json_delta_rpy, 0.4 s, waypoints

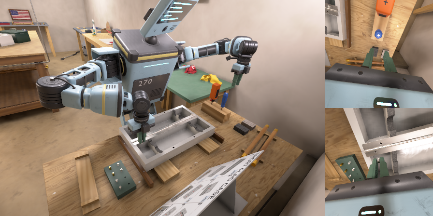R 401 -245 105, 1 1 -100, 0 100 1, 8. L 437 377 273, 0 -1 -100, -1 100 -1, 28. Base. Camera 887 -519 643, -66 52 -54, 59 81 6

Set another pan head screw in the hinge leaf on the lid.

{"right": {"position": {"x": -14.6, "y": -5.6, "z": 18.1}, "rotation": {"roll": -0.4, "pitch": 0.3, "yaw": 0.4}, "grip": 0.00}, "left": {"position": {"x": -0.6, "y": 0.0, "z": -0.1}, "rotation": {"roll": -0.3, "pitch": 0.2, "yaw": 0.0}}, "base": {"forward": -0.1, "left": 0.0, "turn_left": 0.0}}
